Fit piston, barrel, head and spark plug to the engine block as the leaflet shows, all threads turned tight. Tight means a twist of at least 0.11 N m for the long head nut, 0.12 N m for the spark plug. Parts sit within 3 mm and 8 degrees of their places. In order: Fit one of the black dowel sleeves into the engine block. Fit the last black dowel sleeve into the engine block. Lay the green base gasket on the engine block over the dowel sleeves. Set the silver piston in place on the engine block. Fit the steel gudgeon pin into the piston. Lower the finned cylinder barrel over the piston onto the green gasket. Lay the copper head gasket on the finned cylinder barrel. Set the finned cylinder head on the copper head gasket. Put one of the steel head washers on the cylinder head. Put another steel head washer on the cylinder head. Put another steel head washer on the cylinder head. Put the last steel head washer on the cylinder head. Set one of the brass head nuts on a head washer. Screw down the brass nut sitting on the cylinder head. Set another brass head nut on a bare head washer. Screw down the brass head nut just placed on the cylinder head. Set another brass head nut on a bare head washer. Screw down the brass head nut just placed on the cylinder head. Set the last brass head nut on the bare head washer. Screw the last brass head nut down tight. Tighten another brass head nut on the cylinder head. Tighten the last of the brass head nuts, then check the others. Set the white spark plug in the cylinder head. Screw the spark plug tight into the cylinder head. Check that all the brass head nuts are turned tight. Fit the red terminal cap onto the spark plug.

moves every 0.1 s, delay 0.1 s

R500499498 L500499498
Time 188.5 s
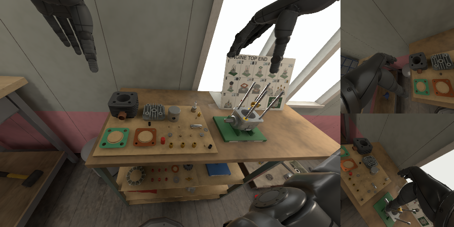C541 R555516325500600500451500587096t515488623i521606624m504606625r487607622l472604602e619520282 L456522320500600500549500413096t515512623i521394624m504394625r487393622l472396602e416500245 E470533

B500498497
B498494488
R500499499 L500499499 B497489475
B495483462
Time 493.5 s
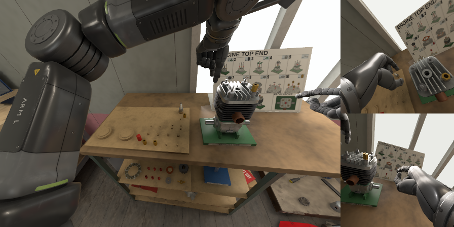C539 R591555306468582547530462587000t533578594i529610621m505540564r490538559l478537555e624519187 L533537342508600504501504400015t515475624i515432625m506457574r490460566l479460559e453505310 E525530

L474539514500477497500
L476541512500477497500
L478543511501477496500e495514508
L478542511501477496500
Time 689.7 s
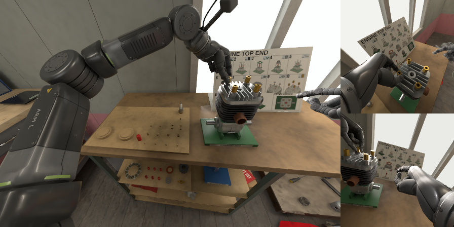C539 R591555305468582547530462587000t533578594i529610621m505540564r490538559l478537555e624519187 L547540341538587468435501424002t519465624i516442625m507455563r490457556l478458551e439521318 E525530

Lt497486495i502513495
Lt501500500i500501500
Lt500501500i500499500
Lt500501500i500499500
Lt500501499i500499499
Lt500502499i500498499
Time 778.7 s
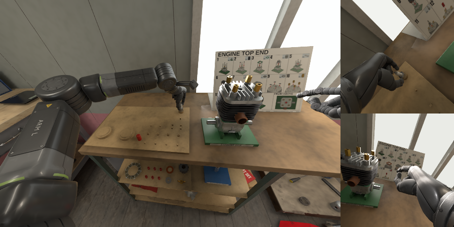C539 R591555305468582547530462587000t533578594i529610621m505540564r490538559l478537555e624519187 L509585369500600500457500410017t515476624i516430626m506456574r490460566l478461559e423535319 E525530

Lt500496500i500505500
Lt500496500i500503500
Lt500497500i500504500
Lt500497500i500504500
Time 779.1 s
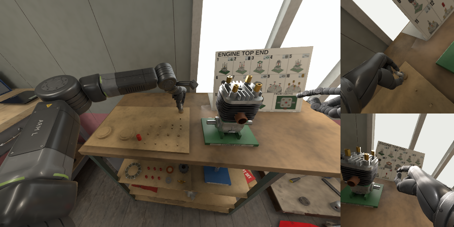C539 R591555305468582547530462587000t533578594i529610621m505540564r490538559l478537555e624519187 L509585369500600500457500410009t515471624i515437625m506456574r490460566l478461559e423535319 E525530

Lt500496500i500504500
Li501504500
Lt500496500i501504500
Lt499496500i500504500
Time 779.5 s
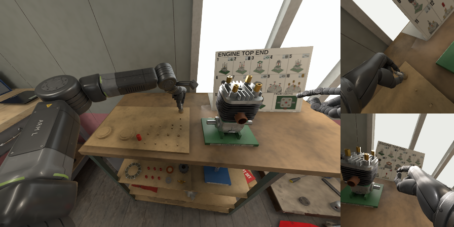C539 R591555305468582547530462587000t533578594i529610621m505540564r490538559l478537555e624519187 L509585369500600500457500410003t515467624i516441625m506456574r490460566l478461559e423535319 E525530

Lt500498500i499500500
Lt501495498i501506498m500500499
Lt501489496i502512495m500500497r500500497l501500498
Lt501484494i503517493
Lm500500497r500500497l501499497
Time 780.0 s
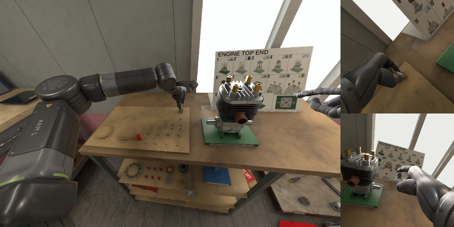C539 R591555305468582547530462587000t533578594i529610621m505540564r490538559l478537555e624519187 L509585369500600500457500410001t515465624i516443625m506456573r490460565l478461559e423535319 E525530

Lt502484495m500500497r500500497
Lm500500497r500500497l500500498
Lm500500497r500500497l500500498
hold
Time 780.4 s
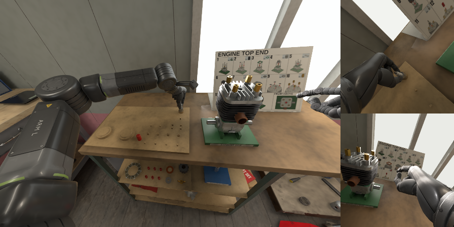C539 R591555305468582547530462587000t533578594i529610621m505540564r490538559l478537555e624519187 L509585369500600500457500410000t515465624i516443625m506456569r490460561l479460555e423535319 E525530

Lm500500497r500499497l500499498
L500496499
L500493499m500500497l500499498
L500486499m500500497r500499498l500499498
